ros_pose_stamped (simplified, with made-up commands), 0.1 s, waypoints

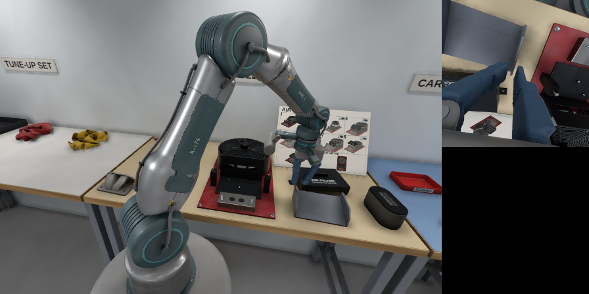R 181 -494 96, 0 1 -100, 51 86 1, 15. Base. Camera -322 -41 536, 85 -27 -45, -29 -96 2
pose: {position: {x: 0.1808, y: -0.4942, z: 0.0955}, orientation: {x: 0.264, y: 0.964, z: 0.004, w: 0.001}}
gripper: {position: 0.0154}
base: {forward: 0.0000, left: 0.0000, turn_left: 0.000}

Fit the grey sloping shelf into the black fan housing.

pose: {position: {x: 0.1814, y: -0.4930, z: 0.0737}, orientation: {x: 0.264, y: 0.964, z: 0.004, w: 0.001}}
base: {forward: 0.0001, left: -0.0001, turn_left: 0.001}
